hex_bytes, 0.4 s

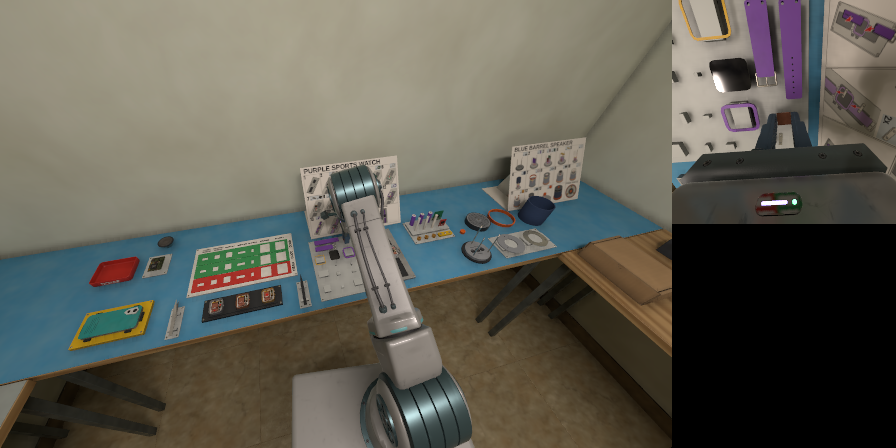R 42 746 681, 0 100 1, -25 -1 97, 20. Base. Camera 771, 0 70 72, 100 0 0

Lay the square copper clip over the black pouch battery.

6F475B7DC800800800D65800800800
